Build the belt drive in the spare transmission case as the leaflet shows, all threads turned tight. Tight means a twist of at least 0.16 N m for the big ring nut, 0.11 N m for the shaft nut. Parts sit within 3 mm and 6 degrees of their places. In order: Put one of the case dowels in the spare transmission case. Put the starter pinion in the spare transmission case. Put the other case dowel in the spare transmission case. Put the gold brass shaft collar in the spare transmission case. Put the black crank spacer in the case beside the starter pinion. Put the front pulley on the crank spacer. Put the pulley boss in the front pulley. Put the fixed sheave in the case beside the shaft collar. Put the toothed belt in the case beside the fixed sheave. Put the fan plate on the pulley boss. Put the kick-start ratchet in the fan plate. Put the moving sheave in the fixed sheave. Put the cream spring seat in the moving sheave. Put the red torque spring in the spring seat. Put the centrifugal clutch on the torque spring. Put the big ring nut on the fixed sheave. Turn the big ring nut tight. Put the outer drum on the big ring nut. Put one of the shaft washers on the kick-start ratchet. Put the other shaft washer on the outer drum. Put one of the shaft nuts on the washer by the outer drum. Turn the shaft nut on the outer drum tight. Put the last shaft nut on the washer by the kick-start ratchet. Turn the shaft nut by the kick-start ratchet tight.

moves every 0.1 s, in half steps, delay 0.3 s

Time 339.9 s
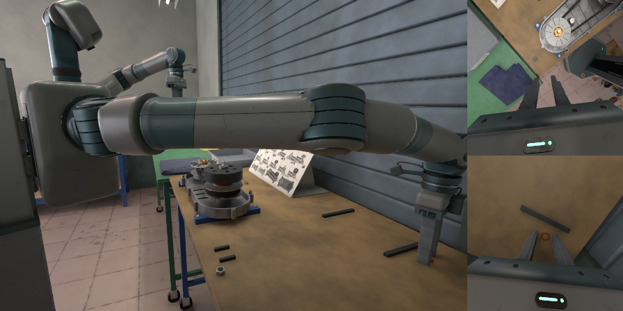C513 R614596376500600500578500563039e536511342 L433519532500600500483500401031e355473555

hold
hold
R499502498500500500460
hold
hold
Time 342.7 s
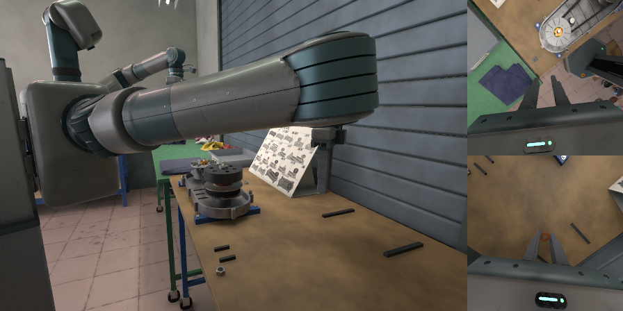C513 R560563405502600500555499584024e528498323 L433519533500600500483500401031e355473555

R382460556499480503500e514444573
R383458558499480503500
R383458558499482503500
R381458559501482502500
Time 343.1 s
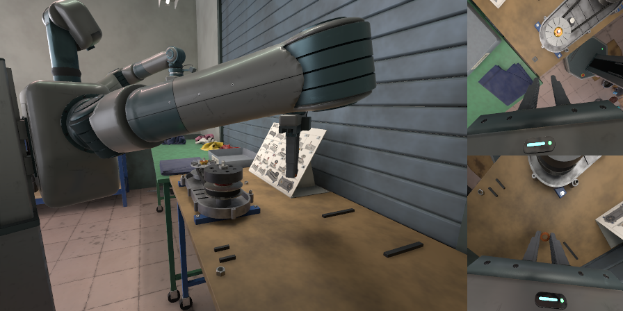C513 R538555416501600500543499590024e529492329 L433519533500600500483500401031e355473555

R381460559501480502500
R381460559500480504500e499432606
R383462558500480504500
R386474555499480503500
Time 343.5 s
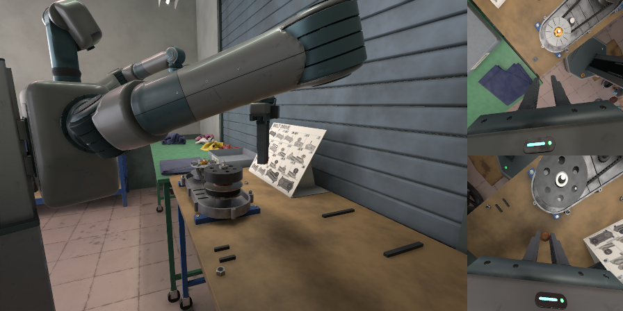C513 R518547427501600500533500594024e530483340 L433519533500600500483500401031e355473555

R395492550501482502500
R426522536501488502500
R459544518
R486550504
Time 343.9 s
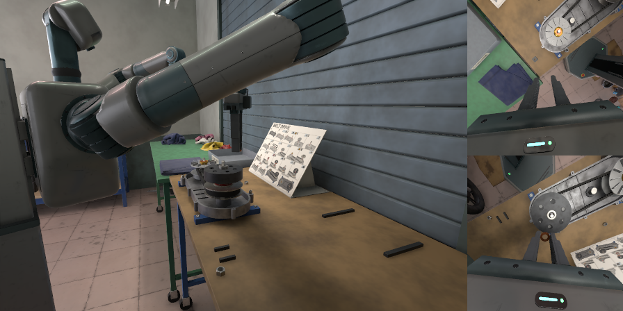C513 R501541436501600500523500597024e529472356 L433519533500600500483500401031e355473555

R497540499
R498526497
R499516498
hold
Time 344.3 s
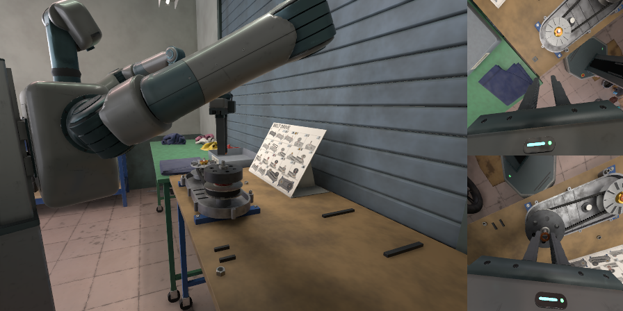C513 R489546442501600500516500599024e530470366 L433519533500600500483500401031e355473555

hold
hold
hold
hold
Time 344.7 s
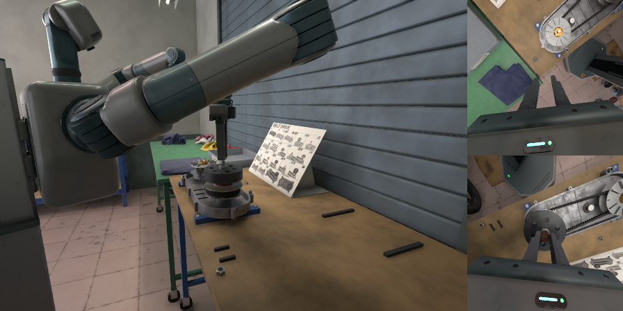C513 R489549442500600500516500599024e531472366 L433519533500600500483500401031e355473555

hold
R500500496
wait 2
R501502497
R501508497
R501512497
R500516496
R500516496e503502520
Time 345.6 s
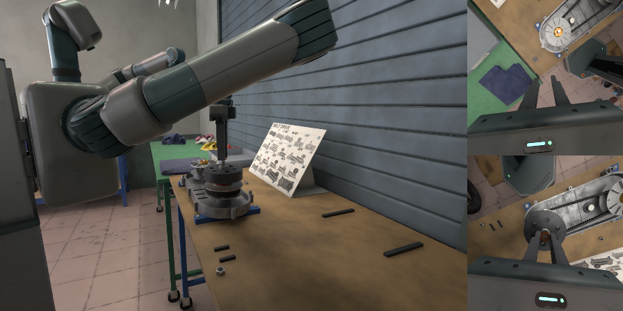C513 R489549442500600500516500599024e531472366 L433519533500600500483500401031e355473555

R500516496
R501514497
R501514497
R501514497
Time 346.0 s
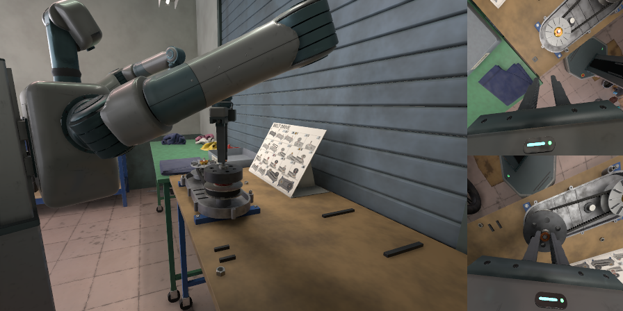C513 R489551442500600500516500599024e531473367 L433519533500600500483500401031e355473555

R500514496
R500510496
hold
R501504497
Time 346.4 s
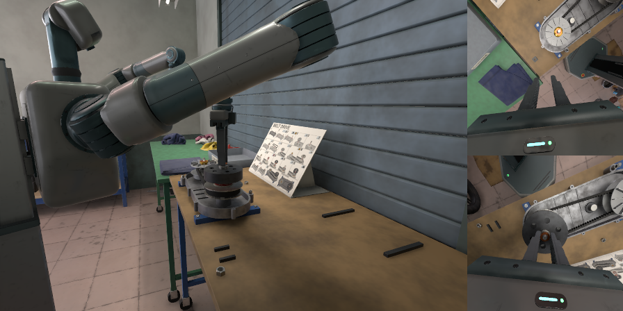C513 R489553442500600500516500599024e531474367 L433519533500600500483500401031e355473555

hold
hold
R501504497500500500510
R501504497500500500507
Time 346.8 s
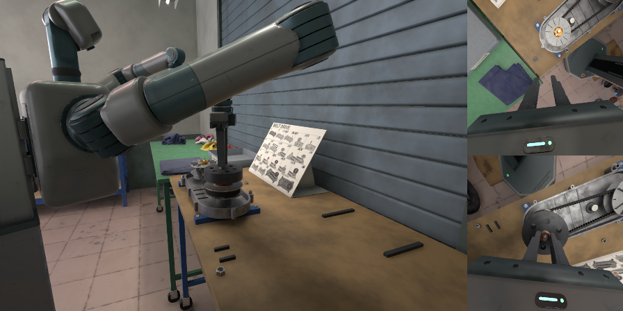C513 R489555442500600500516500599024e532474367 L433519533500600500483500401031e355473555

hold
hold
hold
hold
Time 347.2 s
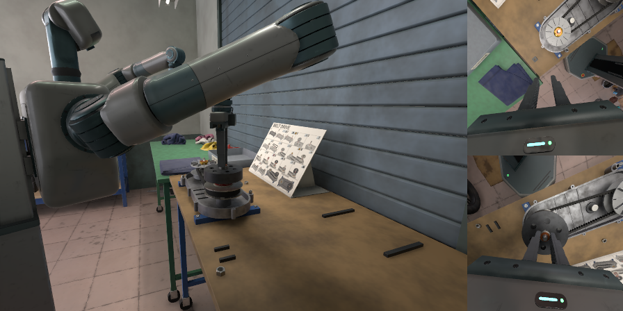C513 R489555442500600500516500599024e532474367 L433519532500600500483500401031e355473555

hold
hold
R498482497
R500464496
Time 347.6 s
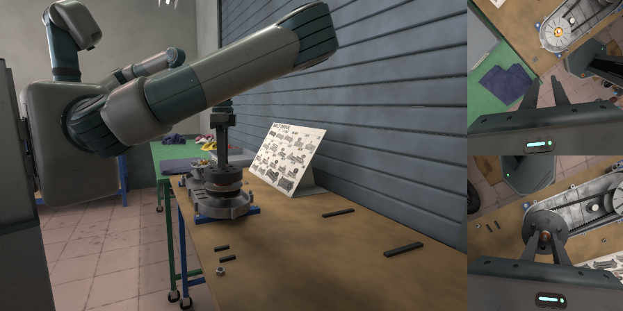C513 R489555442500600500516500599031e532474367 L433519533500600500483500401031e355473555

R501446497
R500438496
R501444497
R499456498
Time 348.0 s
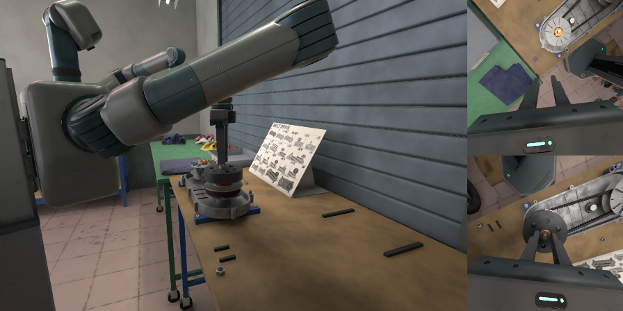C513 R489551442500600500516500599031e531473367 L433519533500600500483500401031e355473555

R500474496
hold
hold
hold
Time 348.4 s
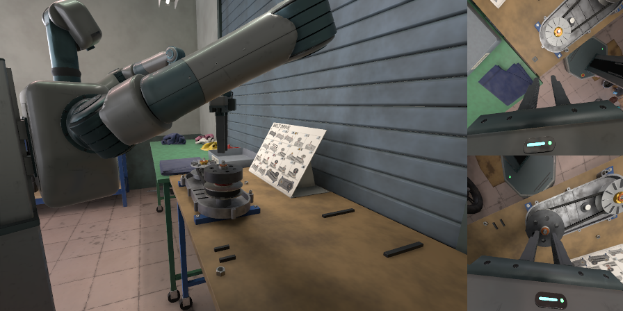C513 R489543442500600500516500599031e529469365 L433519533500600500483500401031e355473555

hold
B500504500
B500515500
R497500499 B500530500
B499545500
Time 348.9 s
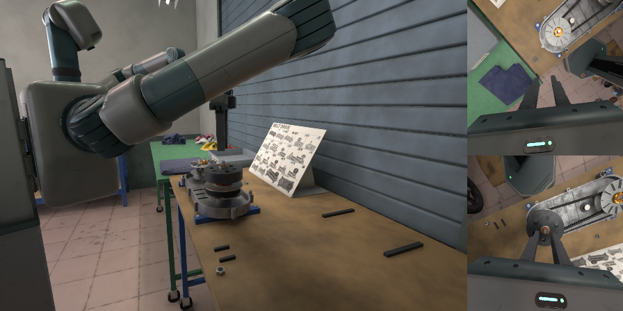C513 R489541442500600500516500599031e529469365 L433519533500600500483500401031e355473555

B499554501
B499557501
B499554501
R508504490501500502500 B499545500
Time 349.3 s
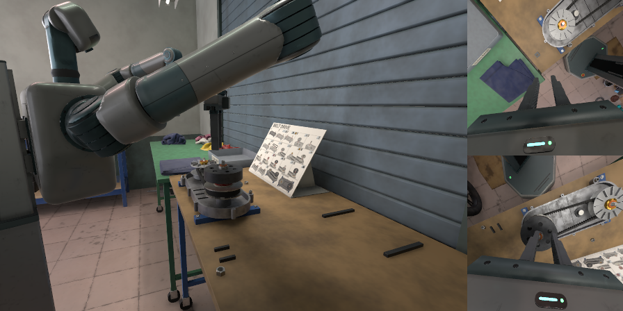C513 R482541449500600500516500599031e521468373 L426519540500600500483500401031e346473564

B500533500
B500518500
hold
hold
